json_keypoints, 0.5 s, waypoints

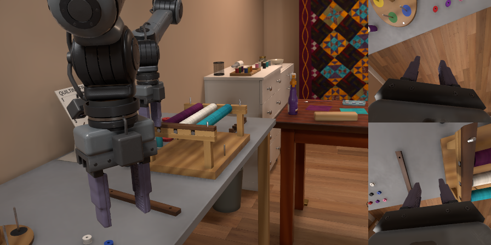R 96 -125 985, 1 0 -100, -55 -83 0, 46. L 129 448 1023, 0 0 -100, -87 -50 0, 48. Base. Camera 70 905 1262, -7 -96 -26, -99 8 -6
{"right": {"points": [95.0, -125.2, 1104.7, 114.0, -98.0, 984.8, 77.5, -152.9, 984.7]}, "left": {"points": [128.9, 448.2, 1143.3, 99.5, 431.4, 1023.3, 158.6, 465.2, 1023.4]}, "base": [0.0, 0.0, 0.000]}

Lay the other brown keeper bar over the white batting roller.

{"right": {"points": [165.4, -16.7, 964.3, 185.3, 9.1, 844.2, 144.3, -42.4, 844.4]}, "left": {"points": [129.2, 447.9, 1143.3, 99.6, 431.2, 1023.3, 158.7, 465.0, 1023.3]}, "base": [0.0, -0.1, 0.000]}
